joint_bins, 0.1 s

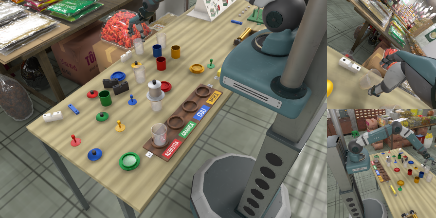R joints 4 65 72 5 0, 768 -34 100, 2 0 -100, 100 -7 2, 79, tips 15 0 125, 24 94 126, 6 93 126. Torso joints 771. Base. Camera -165 754 775, 49 -50 -71, -74 -67 -5

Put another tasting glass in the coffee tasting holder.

128 131 126 126 128 196 128 131 128 128 125 128 128 123 128 128 128 128 128
